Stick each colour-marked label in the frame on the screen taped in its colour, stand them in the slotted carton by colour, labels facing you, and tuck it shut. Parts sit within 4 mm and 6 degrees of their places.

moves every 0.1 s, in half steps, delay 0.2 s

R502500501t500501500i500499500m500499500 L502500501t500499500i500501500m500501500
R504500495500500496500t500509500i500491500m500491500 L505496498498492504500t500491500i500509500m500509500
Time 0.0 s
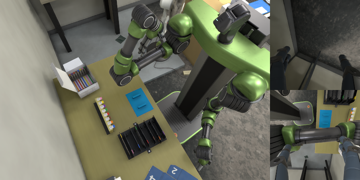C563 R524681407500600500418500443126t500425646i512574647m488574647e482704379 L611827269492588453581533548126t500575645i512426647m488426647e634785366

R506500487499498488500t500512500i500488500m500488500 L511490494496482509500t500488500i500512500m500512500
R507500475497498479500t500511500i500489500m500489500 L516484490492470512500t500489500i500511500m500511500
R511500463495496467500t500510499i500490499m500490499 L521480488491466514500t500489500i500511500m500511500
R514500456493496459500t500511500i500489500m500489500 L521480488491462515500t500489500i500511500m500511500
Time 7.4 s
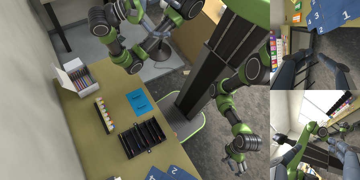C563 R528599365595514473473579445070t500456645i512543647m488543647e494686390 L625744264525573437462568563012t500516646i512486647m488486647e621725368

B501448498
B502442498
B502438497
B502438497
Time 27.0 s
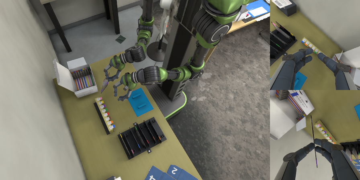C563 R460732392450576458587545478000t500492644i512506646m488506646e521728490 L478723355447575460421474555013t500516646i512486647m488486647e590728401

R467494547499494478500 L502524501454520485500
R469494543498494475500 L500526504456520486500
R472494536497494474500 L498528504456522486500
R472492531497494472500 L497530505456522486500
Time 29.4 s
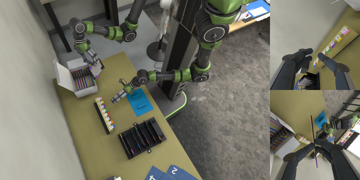C563 R436727414554569452580439503000t500492644i512506646m488506646e488721473 L467760365424509435483593533013t500516646i512486647m488486647e599727397

L488530516475512493500
L493516510
hold
L501502503
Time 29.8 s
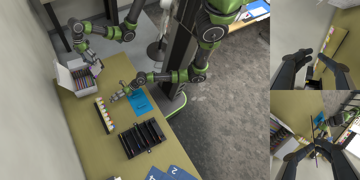C563 R436726414556568453578438503000t500492644i512506646m488506646e487720473 L464766368419502441491598515013t500516646i512486647m488486647e595727396

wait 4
R504500500 L503498499
hold
hold
hold
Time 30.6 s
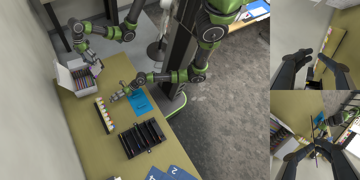C563 R436727414556568453578438503000t500492644i512506646m488506646e487721473 L464767368419501442491599515013t500516646i512486647m488486647e595727396

L495508496495500496500
L485520493490500493500
L473534487484498488500
L464542483480498486500
L462540482482498487500
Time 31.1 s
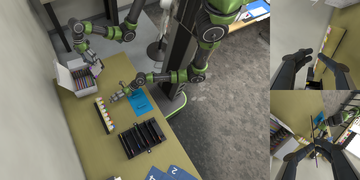C563 R436727414556568453579438503000t500492644i512506646m488506646e487721473 L462769368419502442494599511013t500516646i512486647m488486647e591728396

L464532483485500489500
L469518486
L474508486t500495500i500504500m500505500
L481502489t500494500i500505500m500506500
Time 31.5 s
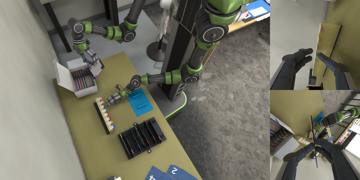C563 R436727414556568453578438503000t500492644i512506646m488506646e487721473 L456775365419501441500600502013t500516646i512486647m488486647e582728397

Lt500494500i500505500
L495500497t500494500i500505500m500506500
L498498499t500495500i500505500m500505500
Lt500498499i500501499m500501499
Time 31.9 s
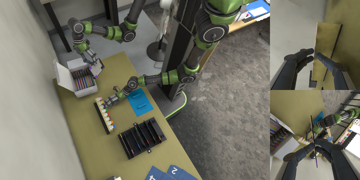C563 R436727414556568453578438503000t500492644i512506646m488506646e487721473 L453776363419502441501600501002t500510646i512490647m488491647e579728397

Lt500497498i500502498m500502498
hold
Lt500496499i500503499m500504499
hold
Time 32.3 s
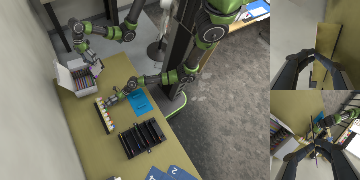C563 R436727414556568453578438503000t500492644i512506646m488506646e487721473 L453776363419502441501600501000t500507645i512492646m488493647e579728397

hold
R507506481t500517491i500485492m500484492 L502494501t500499499i500502499m500502499
R510512460t500518491i500484492 L502490501t500500499i500500499m500499500
R513518444m500483491 L502484501t500502500i500498500m500498500
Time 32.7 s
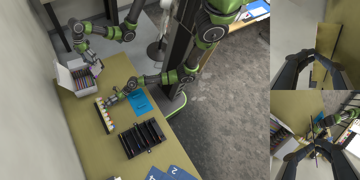C563 R436727414556568453578438503000t500492644i512506646m488506646e487721473 L452776363419502441501600501000t500506645i512492646m488494647e579728397

R514520436 L505478503t500503500i500496500m500496500
R514520436 L516472508t500505500i500495500m500495499
R515520434 L529464513t500508500i500494500m500494500
R516520437 L542456515506496507500t500508500i500497500
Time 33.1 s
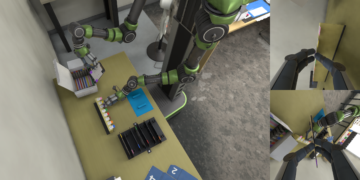C563 R438729407556568453578438503000t500492644i512505646m488506646e487720471 L452774363419502441502600501000t500508645i512491646m488492647e580728397

R516520437 L550446512510492516500t500507500i500498500
R514520436 L550442506519488526500i500499501
R514520436 L549438499524484533500m500499500
R513520433 L546438495527482537500
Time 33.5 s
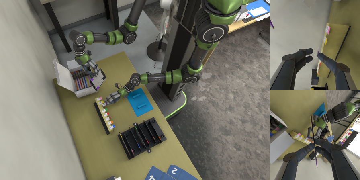C563 R440733395556568453578438503000t500492644i512505646m488506646e488719466 L459766365421500439497600505013t500517645i512486646m488487646e589728396

R514522436500502500500 L547436493528482539500
R514520436 L546436495528482539500t500499501
R514520436 L547436493528482539500
R514520436 L545436494528482539500t500498501
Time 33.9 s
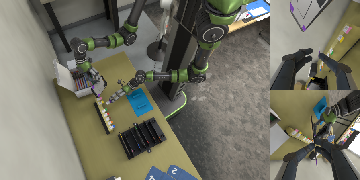C563 R442737384556568453578438503000t500492644i512505646m488506646e487718461 L467756364428495431476595518016t500518645i512485647m488486646e598727396

R514522436 L545436492528482539500t500498500
R514520436 L545436494528482539500t500498500
R515520439 L543436493526482539500
R520514443 L537444495525484536500
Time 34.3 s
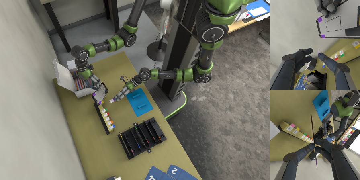C563 R444740375556568453578438503000t500492644i512505646m488506646e487716458 L473747363435492424457586528014t500517646i512485647m488486646e603726395

R524506449 L529454496522484532500t500503499i500496500m500496500
R534496461 L514470498518488524500t500504499
R541484473 L501484498512492517500t500505499m500496500
R551474484 L485500500506496511500
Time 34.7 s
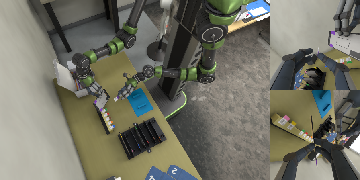C563 R447743365556568453578438503000t500492644i512505646m488506646e487714453 L479738362444492417438570535014t500516646i512485647m488485646e607725394

R556466493 L475510502
R553466496497498501500 L479512501
R543470498495494502500 L488506501502500501500
R534476498491486505500 L497502501503502497500t500500501
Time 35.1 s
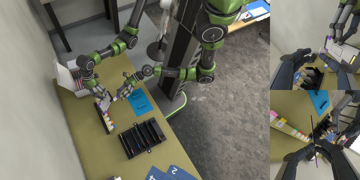C563 R455739361555568452579438503000t500492644i512506646m488506646e491716452 L478737361448492415431563536022t500521645i512482647m488482647e604725395

R529478496487480509500 L500500500503504497500
R524480496483474512500 L502498501504508495500
R523482498480470515500 L502498501504508495500t500499500
R521484499477466516500 L500498500506510496500
